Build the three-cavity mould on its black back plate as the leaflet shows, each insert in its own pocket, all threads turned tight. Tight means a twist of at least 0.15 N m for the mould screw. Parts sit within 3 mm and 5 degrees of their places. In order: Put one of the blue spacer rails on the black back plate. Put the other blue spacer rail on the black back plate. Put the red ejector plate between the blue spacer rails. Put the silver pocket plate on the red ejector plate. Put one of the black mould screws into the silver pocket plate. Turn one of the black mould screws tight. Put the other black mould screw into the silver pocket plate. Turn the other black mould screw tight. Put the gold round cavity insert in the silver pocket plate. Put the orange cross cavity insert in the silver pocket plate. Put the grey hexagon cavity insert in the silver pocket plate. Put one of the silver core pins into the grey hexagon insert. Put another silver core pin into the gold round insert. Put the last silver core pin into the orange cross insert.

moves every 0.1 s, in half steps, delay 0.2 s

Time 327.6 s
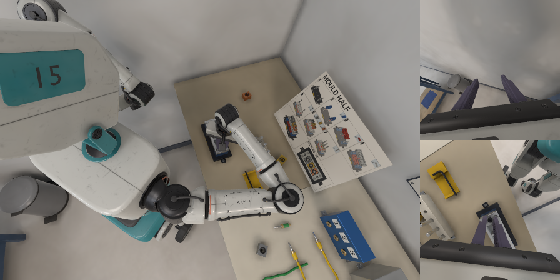C565 R516703334500600500401500513018e556648272 L407677377439569539568520570067e395584376

R500500500500490500500
hold
hold
hold
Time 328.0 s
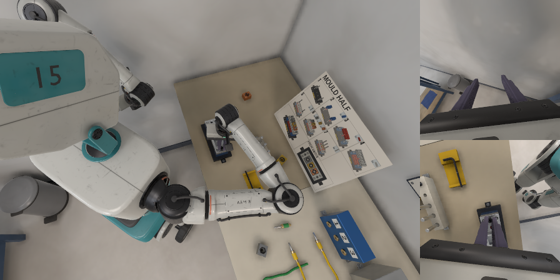C565 R516703334500600500400500503010e556648272 L407677377439569539568520570067e395584376

hold
R498500501500544500500
R498500501500586500500e502494499
R498500501500600500500
R498500501500600500500
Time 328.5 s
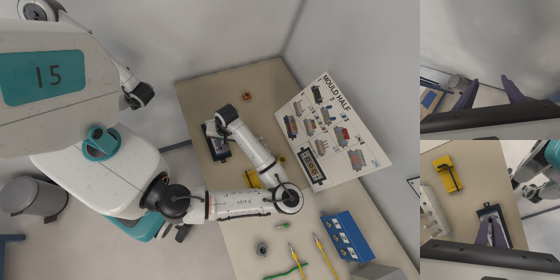C565 R516703334501600500410501543010e556647272 L407677377439569539568520570067e395584376

R500500500502600499500
R498500501502600499500
R498500501500600500500
R498500501501602502500e502494495
